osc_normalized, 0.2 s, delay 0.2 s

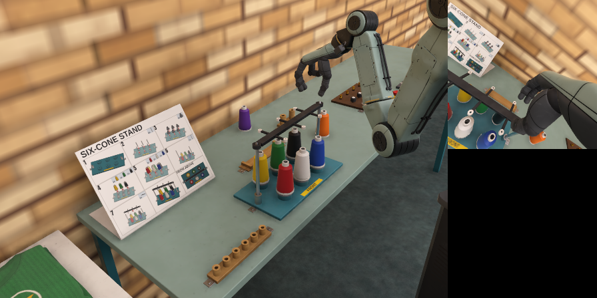R 523 54 1146, 3 5 -100, 90 44 5, 50, tips 20 22 149, 31 91 150, 8 91 150, -13 48 80. Base. Camera -510 750 1667, 81 -29 -52, -37 -93 -7

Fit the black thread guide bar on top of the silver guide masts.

[0.006, -0.015, 0.009, 0.000, 0.000, 0.000, 0.14, 0.000, 0.000, 0.000, 0.000, 0.000, 0.000, 0.000, 0.000, 0.000, 0.000, 0.000, 0.000, 0.000, 0.000, 0.000]
